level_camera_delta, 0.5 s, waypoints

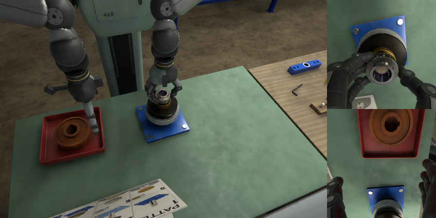R -214 537 399, -1 100 0, -33 0 94, 126, tips 0 -80 143, 23 78 144, 0 78 144, -23 78 145. L 16 558 487, 0 100 1, 100 0 8, 49, tips 0 34 145, 23 -22 147, 0 -32 146, -23 -21 146. Base. Camera 716, 3 80 61, 100 -4 0

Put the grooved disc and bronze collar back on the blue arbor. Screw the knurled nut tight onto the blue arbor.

R500500500500500500500t500500500i500499500m500500500r500500500 L499502503501626500485t500470490i500520493m500512497r500516494 B500500500
